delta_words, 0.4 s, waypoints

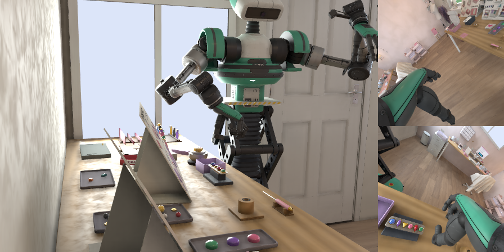R 141 235 1190, 0 100 0, 100 0 10, 25, tips 17 19 107, 17 74 108, 6 43 74, -10 41 64, -21 39 59. L 649 -48 1352, 0 100 0, -21 0 98, 96, tips 15 12 123, 21 -106 124, 4 -106 125, -13 -107 122, -28 -104 102. Base. Camera 391, 0 15 99, 100 -1 0

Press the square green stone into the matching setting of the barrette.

R up 2 near 1 tipaway 0 open 1t500500500i500500500m500500500r500499501l500500500 L right 0 B500500500
